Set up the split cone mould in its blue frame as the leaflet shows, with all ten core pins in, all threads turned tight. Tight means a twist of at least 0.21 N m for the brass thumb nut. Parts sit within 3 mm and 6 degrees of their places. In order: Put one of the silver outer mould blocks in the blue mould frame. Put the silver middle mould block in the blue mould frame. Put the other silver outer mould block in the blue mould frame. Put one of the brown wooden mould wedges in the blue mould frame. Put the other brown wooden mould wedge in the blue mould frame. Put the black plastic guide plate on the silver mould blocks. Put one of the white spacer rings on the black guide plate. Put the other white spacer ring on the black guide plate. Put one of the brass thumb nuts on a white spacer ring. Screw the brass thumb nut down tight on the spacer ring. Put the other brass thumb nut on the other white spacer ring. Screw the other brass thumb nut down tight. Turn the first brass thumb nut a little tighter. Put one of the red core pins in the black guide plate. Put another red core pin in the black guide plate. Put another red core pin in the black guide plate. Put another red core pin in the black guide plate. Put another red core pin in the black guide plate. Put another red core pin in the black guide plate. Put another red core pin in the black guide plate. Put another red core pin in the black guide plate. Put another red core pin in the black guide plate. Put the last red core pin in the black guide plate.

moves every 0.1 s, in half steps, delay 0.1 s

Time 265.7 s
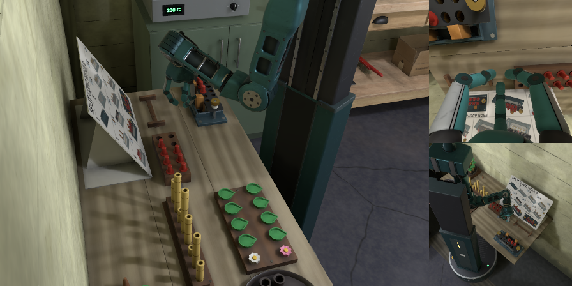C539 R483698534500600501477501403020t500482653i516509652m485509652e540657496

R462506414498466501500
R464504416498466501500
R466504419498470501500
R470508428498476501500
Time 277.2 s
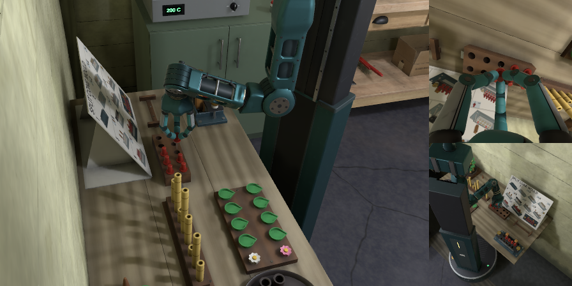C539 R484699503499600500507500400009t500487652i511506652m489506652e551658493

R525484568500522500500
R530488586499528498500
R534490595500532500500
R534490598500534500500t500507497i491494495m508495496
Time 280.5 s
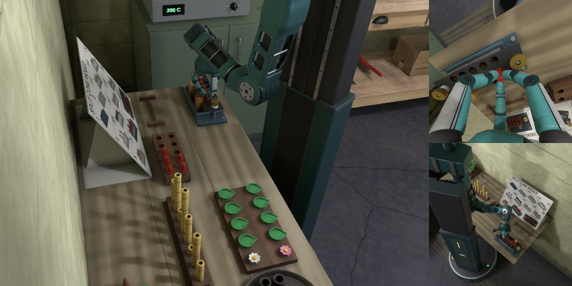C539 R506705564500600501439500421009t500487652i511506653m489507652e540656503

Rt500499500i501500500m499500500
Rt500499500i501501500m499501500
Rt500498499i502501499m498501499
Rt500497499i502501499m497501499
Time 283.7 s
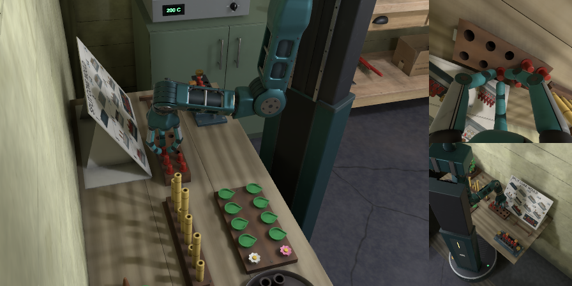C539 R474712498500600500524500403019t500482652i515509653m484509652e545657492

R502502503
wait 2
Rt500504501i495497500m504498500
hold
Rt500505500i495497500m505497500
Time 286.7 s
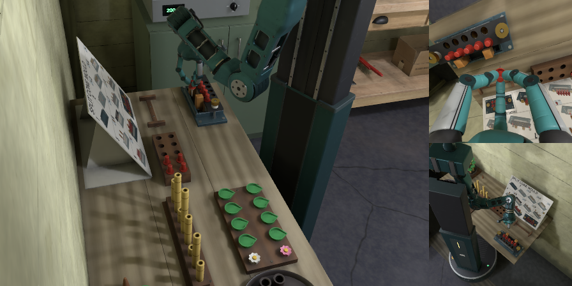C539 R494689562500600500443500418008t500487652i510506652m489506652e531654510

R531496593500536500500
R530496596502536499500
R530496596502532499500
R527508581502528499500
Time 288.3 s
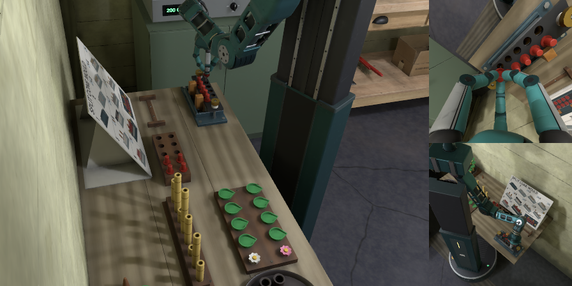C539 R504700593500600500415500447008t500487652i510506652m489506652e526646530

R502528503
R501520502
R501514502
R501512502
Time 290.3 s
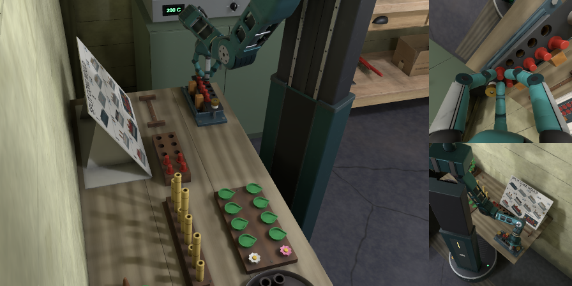C539 R504702593500600500415500447019t500482652i516509652m485509652e526646529

R494468456500484500500
R489488425500476500500
R487500407500470500500
R486504403498466501500
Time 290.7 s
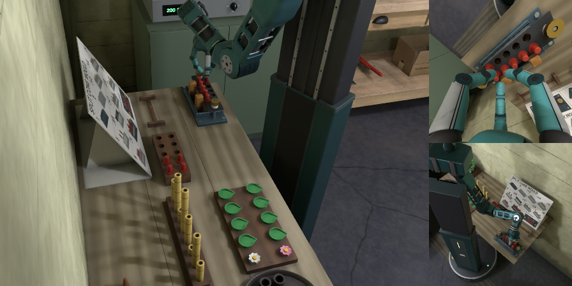C539 R502697581500600501424501435019t500482652i516509652m484509652e530652516

R486506403497464499500
R486506405497464499500
R485504408498464501500
R486504405498464501500
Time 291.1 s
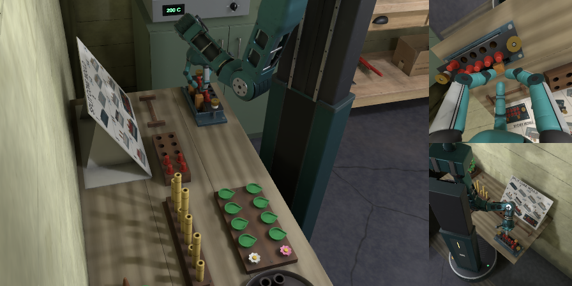C539 R498697559500600500444501417019t500482652i516509652m484509652e539656502

R486504405498464501500
R486506405498464501500
R486506405498466501500
R486504405498466501500
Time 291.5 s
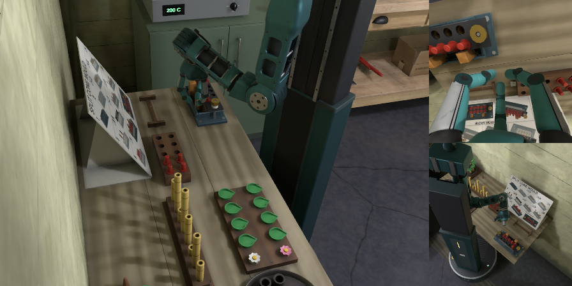C539 R495698537500600501469501405019t500482652i516509652m484509652e549658493

R486504405498464501500
R484506407498464501500
R484506407497464499500
R484504404497464499500
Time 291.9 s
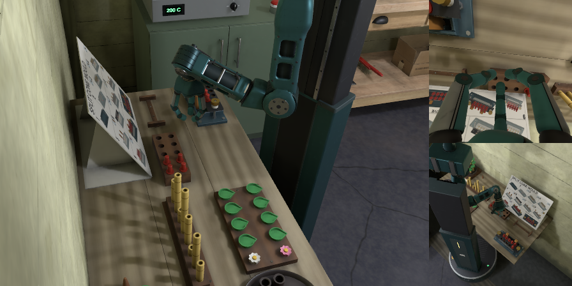C539 R491698516500600501496501400019t500482652i516509652m484509652e556657492

R484504407498468501500
R486506413498474501500
R488514430497480499500
R492528457497486499500
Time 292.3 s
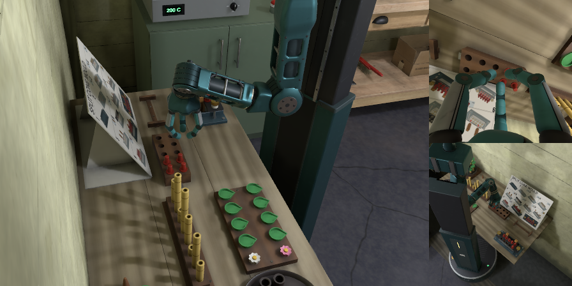C539 R488699496500600501519501402019t500482652i516509652m484509652e555657494

R496540481497492499500
R499544496
R500542500498500501500
R501534502
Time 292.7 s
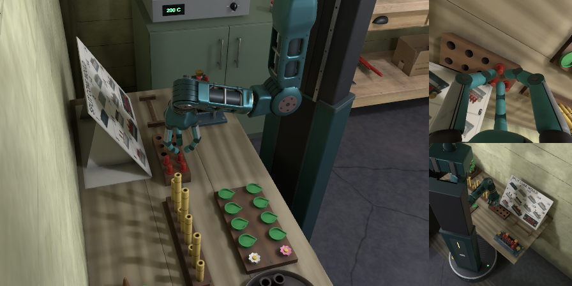C539 R487707492501600500524500403019t500482652i516509652m484509652e556657495

R501526502
R501518502
R502510503
hold
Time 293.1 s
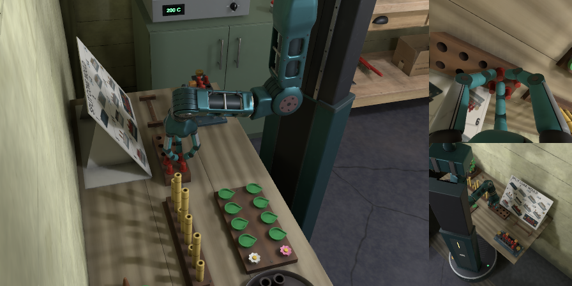C539 R487712492500600500524500403019t500482652i516509652m484509652e556657495

hold
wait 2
Rt500502500i498499500m502499500
Rt500505500i496498500m503498500
Rm503498500
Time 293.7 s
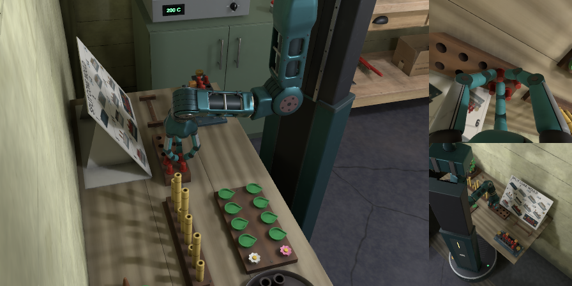C539 R487712492500600500524500403016t500484652i514508652m486508652e556657495

Rt500505500i496498500m504498500
Rt500505500i496498500m504498500
Rt500499500i496498500m499500500
R501502502t500503498i497498498m503498498
Rt500506496i493496495m508495495
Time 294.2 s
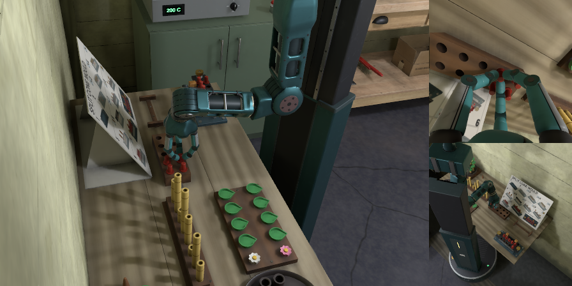C539 R487712492500600500524500403011t500487653i511506653m487508653e556657495

R501498502t500507497
R501482502
R503464501
R504452502
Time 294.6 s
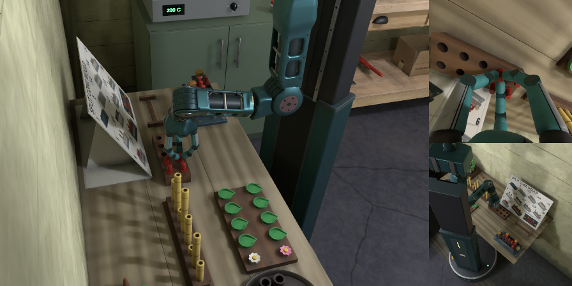C539 R487709492500600500524500403009t500488652i511506652m488507652e556657495

R503450505500502500500
R503456515500506500500
R505464528500512500500
R512476552500518500500
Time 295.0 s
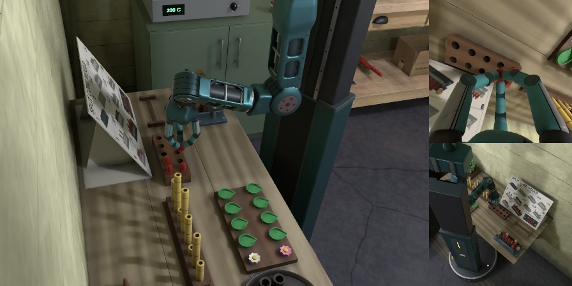C539 R488699494500600500521500402009t500488652i511506652m488507652e555657494

R515484575500524500500
R520486588500530500500
R519484594500534500500t500507497i492496496m509494495
R520484596502536499500t500508496i491495495m510493494
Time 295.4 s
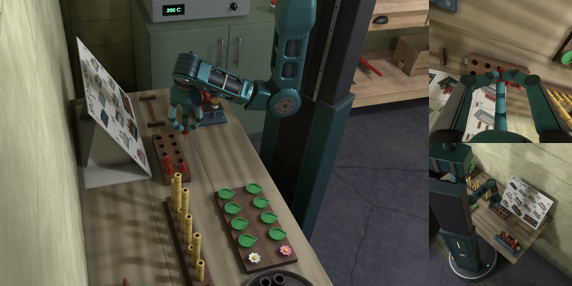C539 R491694510500600499501499400009t500488652i511506652m488507652e555657492

R518484597502536499500i490495495m511493494
R518486597502536499500
R518486597502536499500m510493494
R520486596502536499500t500508496
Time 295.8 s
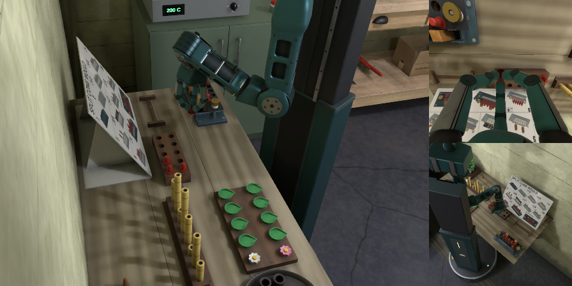C539 R495691530500600499474499403009t500488652i511506652m488507652e548658494

R520484596503536501500
R520484596503534501500
R520486596504534502500
R520486596504536502500
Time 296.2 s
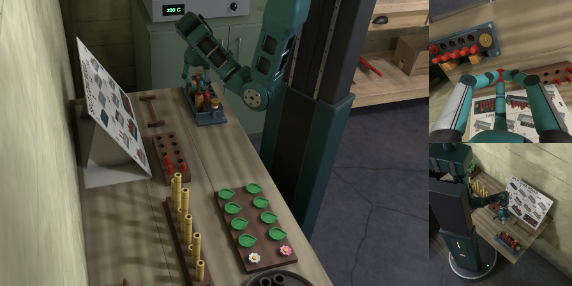C539 R499687551499600500449500414009t500488652i511506652m488507652e539656502

R519484594504536502500
R519484594504536502500
R519488594503534501500
R518502592499532498500
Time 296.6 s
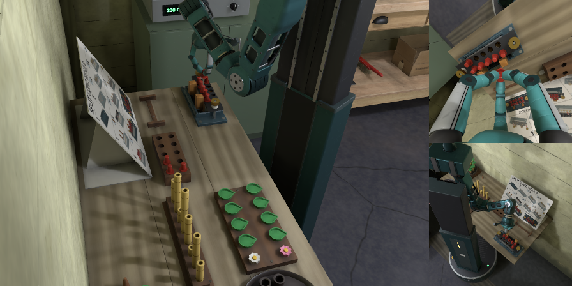C539 R503683572498600502427500431009t500488652i511506652m488507652e531652516

R517522583495528496500
R512544555496520498500
R505556525499512498500
R503550505
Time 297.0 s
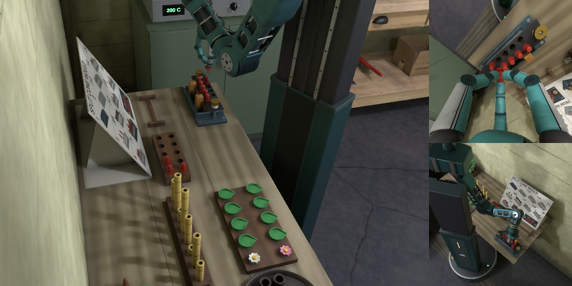C539 R506689587500600499416500446009t500488652i511506652m488507652e528648525

R502536499
R502520499
R501508502
hold
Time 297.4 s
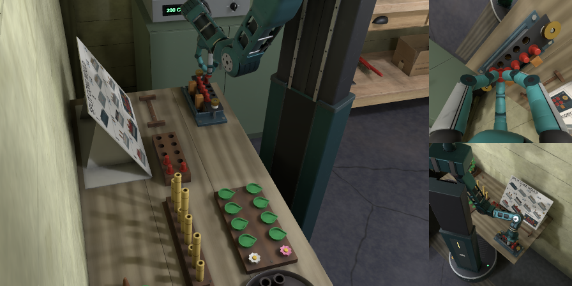C539 R506696587500600500415500447009t500488652i511506652m488507652e528649525

hold
R503518501
R504536499m510493495
R506540501m510493495
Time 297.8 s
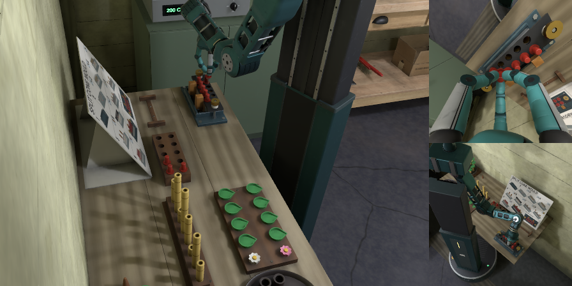C539 R506698587500600500416500446009t500488652i511506652m488507652e529649524

R504534502m510493495
R501528502i490495495m510493494
R501522502i490495495m510493494
R501516502i490495495m510493494
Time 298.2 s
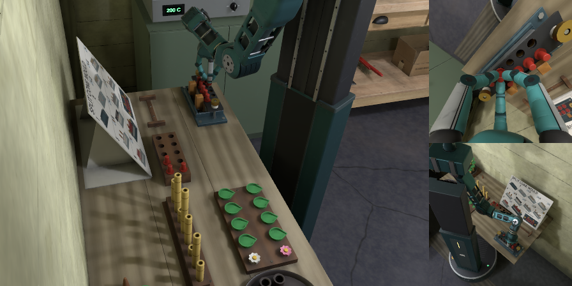C539 R506705587500600500416500446008t500488652i511506652m488507652e529649524

R501510502i490495495m510493494
Ri490495495m510493494
Ri490495495m510493494
R501502502500502500500i490495495m510493494
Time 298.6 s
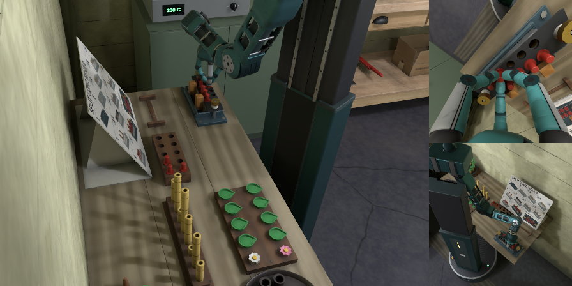C539 R506706587500600500416500446008t500488652i511506652m488507652e529649524

Ri490495495m510493494
Ri490495495m510493494
Ri490495495m510493494
Rt500506497i493496496m507494496
Rt500502499i497499499m503498499
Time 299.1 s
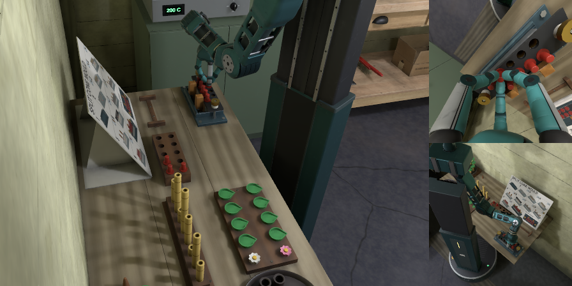C539 R506706587501600500415500447009t500488652i511506652m488507652e529649524

Rt500499500i501500500m499500500
Rt500499500i501501500m499501500
Rt500498500i502501500m498501500
Rt500498500i502501500
Rt500497500i503502500m497502500
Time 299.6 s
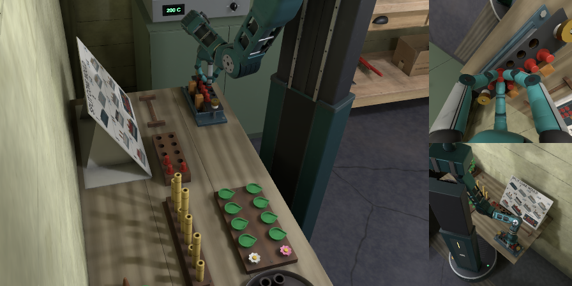C539 R506706587500600500415500447013t500486652i513507652m486508653e529649524

Rt500497500m499501500
hold
hold
R503500501t500499500
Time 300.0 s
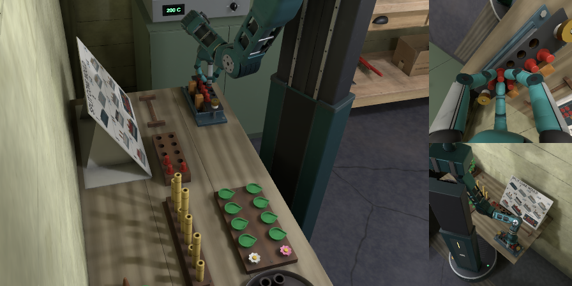C539 R506706587500600500415500447019t500483652i515509652m485509653e529649524

R501484502
R500468500500498500500
R498458490500494500500m499500500
R495460472500488500500
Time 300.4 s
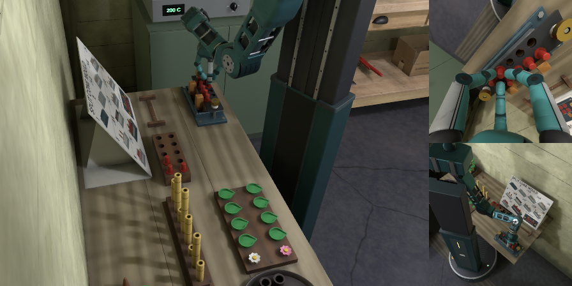C539 R506701586500600500416500446019t500482652i515509653m485509653e529650523

R487478446500478500500
R478496423498470501500
R475502415498466501500
R476504417500466500500
